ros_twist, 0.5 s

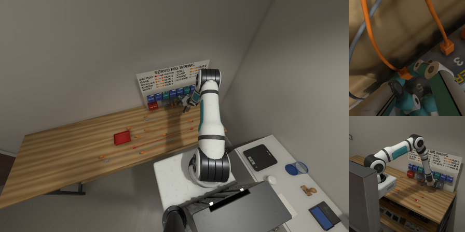R 719 -173 53, 66 10 -74, 75 -4 66, 38, tips 0 28 100, 15 -4 147, 16 22 108, -15 20 107, -11 -2 145. Camera 10 162 950, 53 -18 -83, -33 -95 0

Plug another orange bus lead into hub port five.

twist: {linear: {x: 0.008, y: 0.000, z: 0.003}, angular: {x: 0.00, y: -0.04, z: 0.00}}
gripper: {position: 0.038}
thumb: {thumb_x: 0.000, thumb_y: 0.000, thumb_z: 0.000}
index: {index_x: 0.000, index_y: 0.000, index_z: 0.000}
middle: {middle_x: 0.000, middle_y: 0.000, middle_z: 0.000}
ring: {ring_x: 0.000, ring_y: 0.000, ring_z: 0.000}
little: {little_x: 0.000, little_y: 0.000, little_z: 0.000}
